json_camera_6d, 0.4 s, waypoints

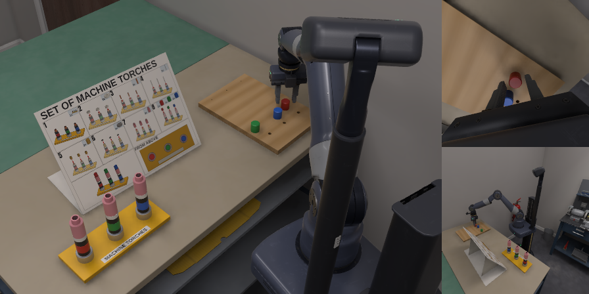R 209 -155 1789, 0 73 68, 99 -7 7, 42. Base. Camera 1147, 0 -74 -67
{"arm": {"position": [0.209, -0.155, 1.789], "rotation": [-0.101, -0.678, 0.728, 0.995, -0.069, 0.073], "gripper": 0.042}, "base": [0.000, 0.000, 0.000]}

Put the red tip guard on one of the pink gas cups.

{"arm": {"position": [0.209, -0.144, 1.799], "rotation": [-0.101, -0.678, 0.728, 0.995, -0.069, 0.073], "gripper": 0.042}, "base": [0.000, 0.000, 0.000]}
